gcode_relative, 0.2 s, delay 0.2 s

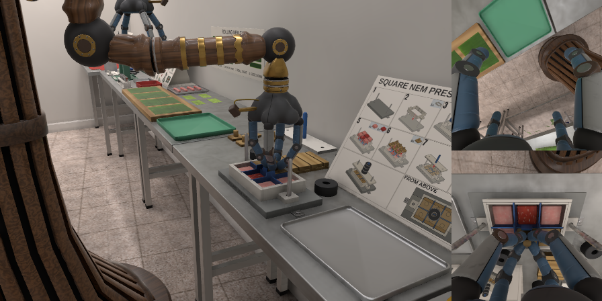R 423 -433 71, -1 0 -100, 87 49 -1, 12, tips 0 -14 178, 15 0 179, 0 18 178, -17 0 178. L 425 251 325, 0 0 -100, 0 -100 0, 195, tips 0 110 179, 110 0 179, 0 -110 179, -110 0 179. Base. Camera -236 -1057 424, 59 73 -34, 77 -63 -2

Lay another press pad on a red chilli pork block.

T1 G91 G1 X0.4 Y0.3 Z-0.4 A0.0 B0.0 C0.0 S18.2
T1 M100 (thumb) 0.0 -7.2 2.4
T1 M100 (index) 10.1 0.5 3.8
T1 M100 (middle) -0.1 9.3 3.4
T1 M100 (ring) -10.0 0.0 3.9
